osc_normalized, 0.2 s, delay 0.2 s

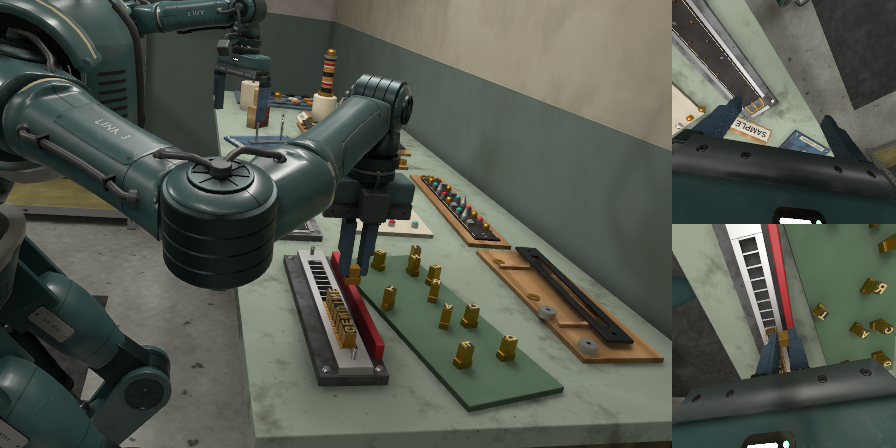R 445 -225 878, 0 0 -100, 100 5 0, 13. L 329 399 934, -1 0 -100, -70 71 0, 110. Base. Camera 237 -886 1201, 24 90 -36, 97 -20 14

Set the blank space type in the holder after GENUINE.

[-0.013, 0.006, -0.007, 0.000, 0.000, 0.000, 0.85, 0.000, 0.000, 0.000, 0.000, 0.000, 0.000, -1.00, 0.000, 0.000, 0.000]
